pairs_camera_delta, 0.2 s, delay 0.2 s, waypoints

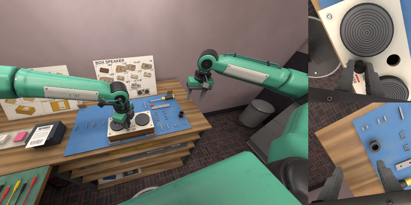R 219 -24 586, 0 71 70, -100 -1 2, 59. L -138 115 558, -1 73 69, 28 -66 70, 19. Base. Camera 574, 0 -72 -70

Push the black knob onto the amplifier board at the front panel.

R: position x=-1 y=+0 z=+0 rotation rx=+0.2 ry=+0.0 rz=+0.0 | L: position x=-1 y=+10 z=+10 rotation rx=+0.3 ry=+0.1 rz=+0.1 grip=-19 | base forward=+0 left=+0 turn_left=+0.0
